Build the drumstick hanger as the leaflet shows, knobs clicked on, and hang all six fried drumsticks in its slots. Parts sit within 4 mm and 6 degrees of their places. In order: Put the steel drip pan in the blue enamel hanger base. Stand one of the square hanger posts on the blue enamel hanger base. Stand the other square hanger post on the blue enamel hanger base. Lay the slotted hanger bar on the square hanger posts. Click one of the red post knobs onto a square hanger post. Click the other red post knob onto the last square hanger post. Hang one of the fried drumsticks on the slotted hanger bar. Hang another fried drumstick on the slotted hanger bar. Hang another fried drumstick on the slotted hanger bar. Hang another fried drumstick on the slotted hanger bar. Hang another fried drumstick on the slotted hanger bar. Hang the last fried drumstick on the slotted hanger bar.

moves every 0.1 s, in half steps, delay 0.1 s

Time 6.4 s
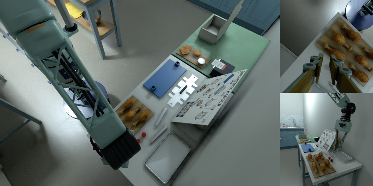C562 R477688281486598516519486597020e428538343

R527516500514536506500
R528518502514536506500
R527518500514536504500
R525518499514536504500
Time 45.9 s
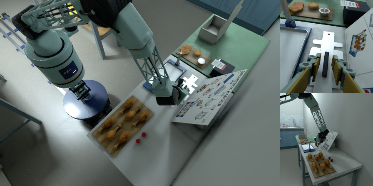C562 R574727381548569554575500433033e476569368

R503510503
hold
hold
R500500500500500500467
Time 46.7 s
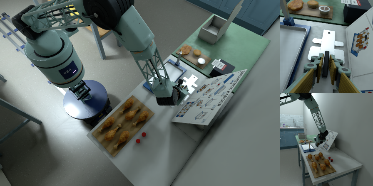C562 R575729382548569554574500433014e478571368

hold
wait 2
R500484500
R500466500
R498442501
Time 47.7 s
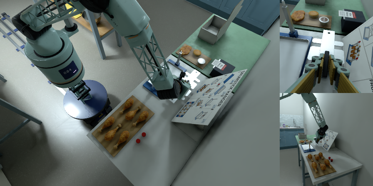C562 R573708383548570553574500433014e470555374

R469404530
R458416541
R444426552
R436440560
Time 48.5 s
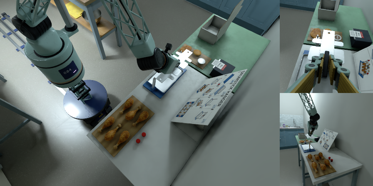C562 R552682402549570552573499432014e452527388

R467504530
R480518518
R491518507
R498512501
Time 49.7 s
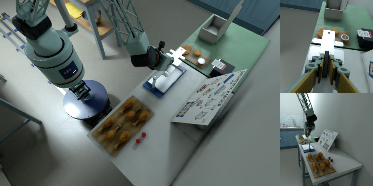C562 R546686408548569553574500433014e451525390

R498508501
R498508499
R499508498
R499508498
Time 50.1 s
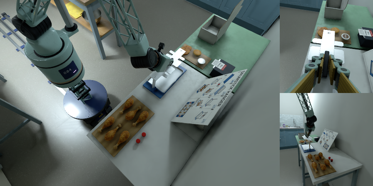C562 R545688408548569553574500433014e452527389

R500510500
R500510500500502500500
R498508501
R498504499
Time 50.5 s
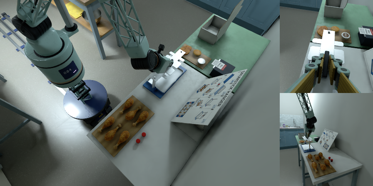C562 R546691408549569553574500433014e454528389

hold
hold
R500498500
R500500500500500500520
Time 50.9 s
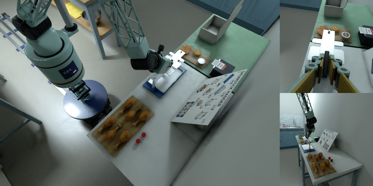C562 R545691408548569553574500433014e454529388

hold
R500500500
hold
hold
hold
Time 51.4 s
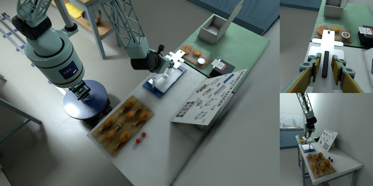C562 R545691408548569553574500433034e454529388

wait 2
R499486496
R495472491
R486458473
R478456454500504500500
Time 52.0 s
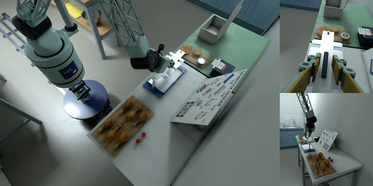C562 R545688407549569553574500433034e452527389

R468458432500508500500
R460468418500510500511
R457486408500512500500
R456502405501512502500
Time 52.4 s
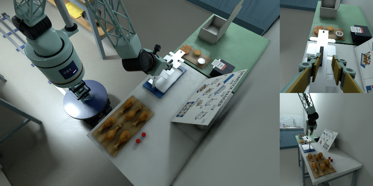C562 R539680394552569550570499429034e442521384

R458518406501512502500
R456526406499514502500
R457530408499514502500
R457532410499514502500
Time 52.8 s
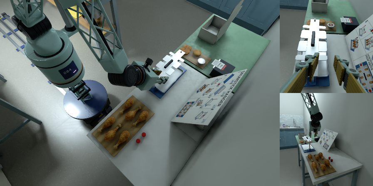C562 R530682373556569546563500422045e435522373

R457538410498514501500
R458540412498514501500
R458540412497514503500
R460540412497514503500
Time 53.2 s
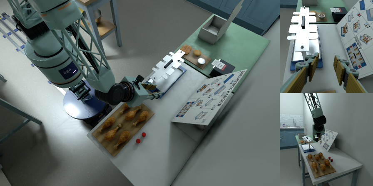C562 R521690354560569540555500417045e431527360

R460540412497514503500
R460540412499516502500
R458540412499516502500
R458540412496514501500
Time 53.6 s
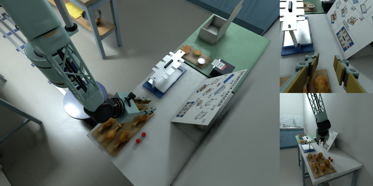C562 R513698335563570534547501412045e426533347

R460540412496514501500
R462540413497514503500
R467542420499514502500
R472542433498512501500
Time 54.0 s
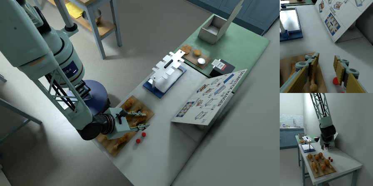C562 R504708314565571527537501407045e420543332

R484542451496508501500
R493542469
R502536485
R505526494
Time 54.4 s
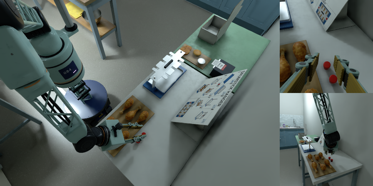C562 R501716304566571524534501406045e419549326

R504510501
R502504501
hold
R500500500500502500500
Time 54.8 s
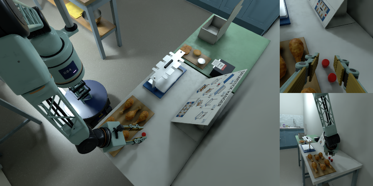C562 R501719304566571523533500406045e420551325

hold
hold
R504512501
R509526502
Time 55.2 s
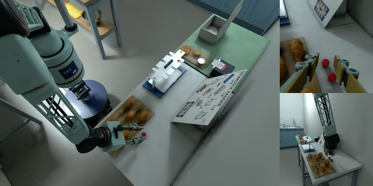C562 R501719304567571523532500405045e421552325

R514540504
R514540506
R512532505
R509522502
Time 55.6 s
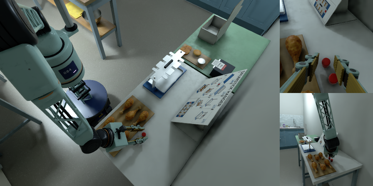C562 R504727305566571523533500406045e425558323

R504510501
R502504499
hold
R500500500500500500460
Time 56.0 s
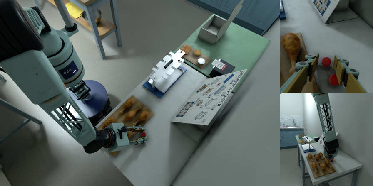C562 R505729305567571523533500405045e426560322

R500500500500500500460
R500500500500500500460
R500500500500500500464
hold
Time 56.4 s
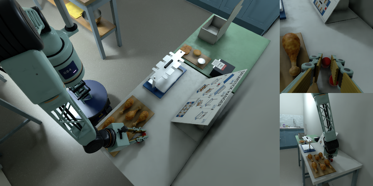C562 R505729305567571523533500405024e426560322

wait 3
R501484502
R501468504
R503448516
R507434531501502502500
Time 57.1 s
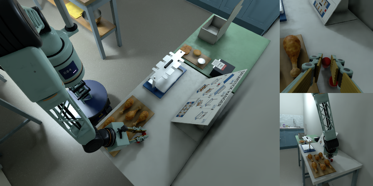C562 R505726305567571523532500405024e425557324

R511426553501504502500
R517426568500506500500
R521434579500508500500
R521438586502510499500
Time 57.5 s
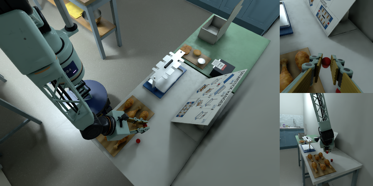C562 R507711315567571519529499404024e424542336

R522446590502508499500
R524452591502508499500
R525454595504508499500
R524456597502508499500
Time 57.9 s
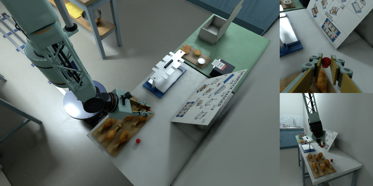C562 R512698337569571513519499402024e427525358

R524458597502508499500
R524460597502508499500
R524462597502508499500
R523464595502508499500
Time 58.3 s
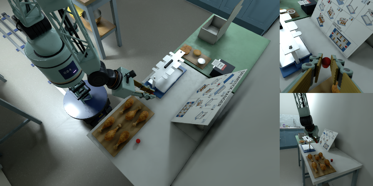C562 R516690355570571508513499401024e429518373

R522470590502506499500
R519478582502506499500
R516488570
R514498556500502500500
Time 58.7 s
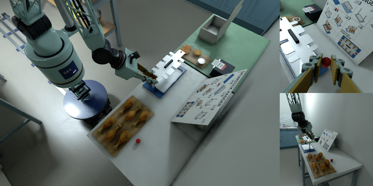C562 R520683374570571504506500400024e430511390

R508508535
R506514519
R504512505
R501504502
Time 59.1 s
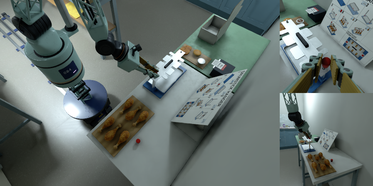C562 R522685383570571503505499400024e434511396

hold
hold
R500506500
R498510501
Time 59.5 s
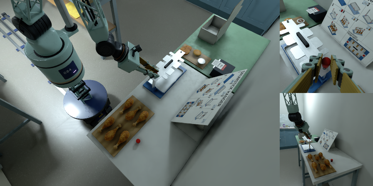C562 R522685383570571504505500400024e434511396

R498512501
R498512501
R500512500
R500510500
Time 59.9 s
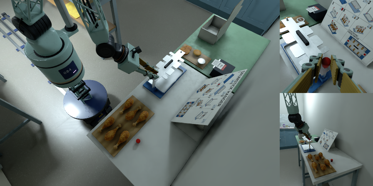C562 R522688383570571504505500400024e436513394

hold
hold
hold
R500506500
R500512500
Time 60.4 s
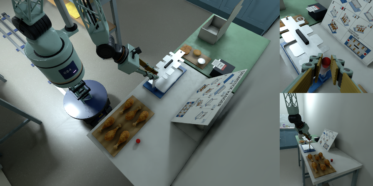C562 R522689383570571504505500400024e438514394

R502514499
R500512500
R500512500
R498514501
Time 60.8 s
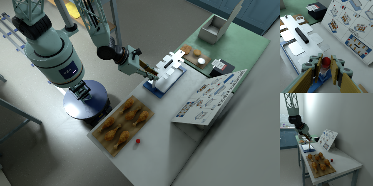C562 R522691383570571504505500400024e439516393

R500514500
hold
hold
R500510500
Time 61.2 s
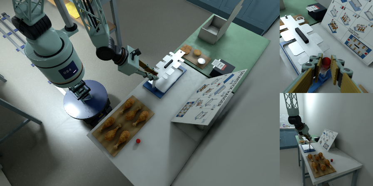C562 R522691383571570504505500400024e440516392

R500504500
R500500500
R501496502
hold
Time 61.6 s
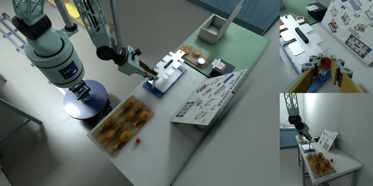C562 R522691383570571504505500400024e439516393

hold
R500500500
R500502500
hold
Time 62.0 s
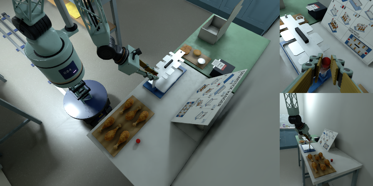C562 R522691383570571503505500400024e439515393

hold
R500502500500500500521
hold
hold
R500500500
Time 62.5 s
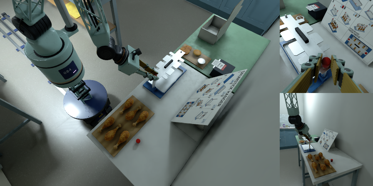C562 R522691383570571503505500400032e439516393

hold
hold
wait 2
R496486499
R493470496
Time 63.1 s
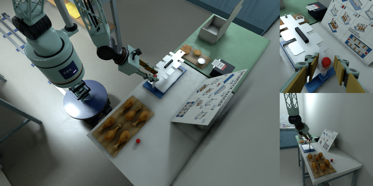C562 R522691383570571503505500400045e439516393

R482456482
R475454465501504502500
R468478439501508502500
R466510418500512500500
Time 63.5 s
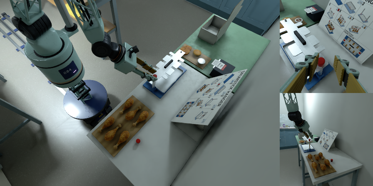C562 R518682378570571502503500400045e430509394

R467534406502516499500
R465534406500518500500
R465532406498518501500
R467534406498518501500
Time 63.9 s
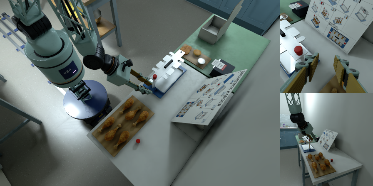C562 R510688359570571496493501400045e428513382

R466534404498518501500
R464532404498518501500
R466532404498518501500
R467534406498518501500
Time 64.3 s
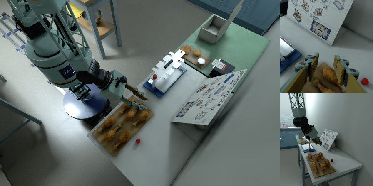C562 R503695338569571488482501402045e427519368

R467534406496520501500
R467536407496520501500
R468540409498518501500
R470544409498518501500
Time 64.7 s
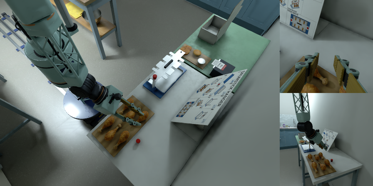C562 R497703318567571480470501405045e425526355

R475546420498518501500
R483546434496516501500
R490546451
R499544467497506503500
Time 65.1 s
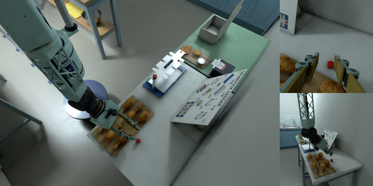C562 R492714301565571473461501408045e424538341

R505534482
R508524491498504501500
R505512494
hold
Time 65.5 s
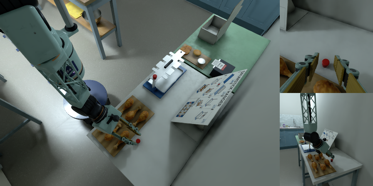C562 R493719298564571471459501409045e427542338

hold
R504512499
R509526495
R513538494
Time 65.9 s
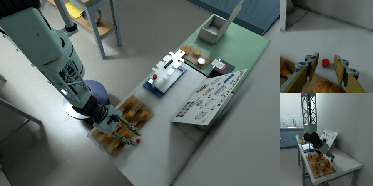C562 R493721298564571471458500409045e428543338

R513540494
R511532495
R509522495
R504510499
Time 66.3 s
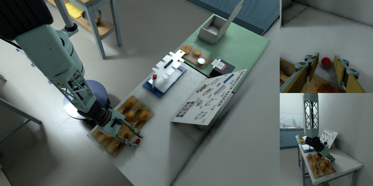C562 R496728297564571471459500409045e432551334

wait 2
R500500500500500500460
R500500500500500500460
R500500500500500500460
hold
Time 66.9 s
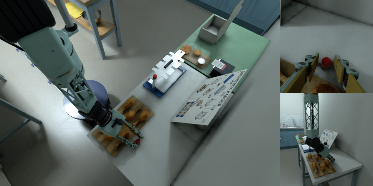C562 R497729297564571471459500409045e433552333

hold
hold
R500500500500500500464
hold
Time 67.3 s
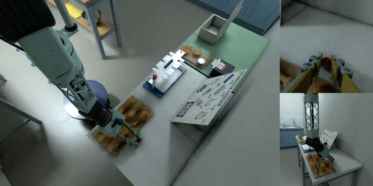C562 R497729297564571471459500409024e433552333

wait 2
R501484502
R502466506
R507446517
R519434530501496502500
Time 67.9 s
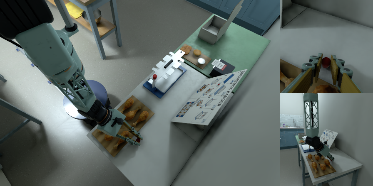C562 R497726297564571471458500409024e432549335

R531432551501488502500
R539434572500480500500
R547444582502476499500
R550454588502472499500
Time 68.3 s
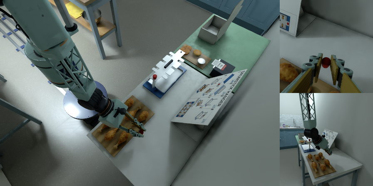C562 R502712307565571475465499406024e431536348

R553460589501470498500
R552464593503470497500
R552464593503470497500
R552466593504470499500
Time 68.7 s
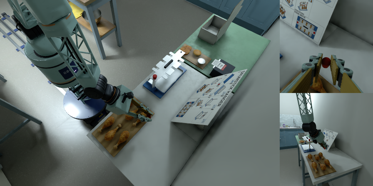C562 R513702327569571487483499401024e432528359

R552468593504470499500
R552466593502470499500
R554468593501470498500
R554468593503470497500
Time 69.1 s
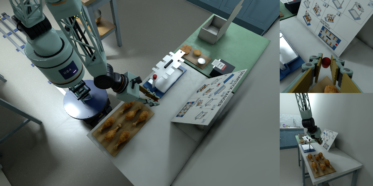C562 R523695347570572501503499400024e435523370

R552470595504470499500
R552470595504470499500
R552470595501470498500
R552470593503470497500
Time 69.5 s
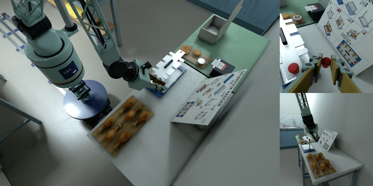C562 R534688367568572515523499403024e437519381

R554470595504472499500
R554474595504472499500
R552476595501470498500
R553478597501470498500
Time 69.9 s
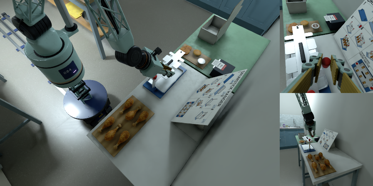C562 R545682387563572529542500409024e441518390

R553482597504472499500
R555486597504472499500
R555492597503472497500
R553498597503472497500
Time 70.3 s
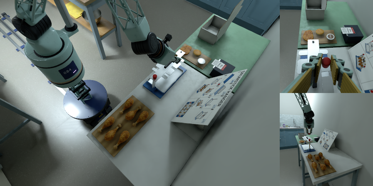C562 R555678408556572541559500420024e447519399

R551506589503476497500
R544514579501482498500
R535522563503488497500
R526526549
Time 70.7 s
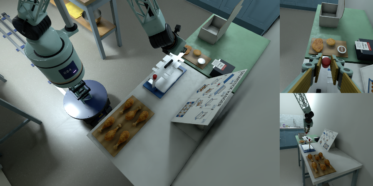C562 R566679427548572550573500431024e456524406

R517528529501498498500
R508524512
R501516504
hold
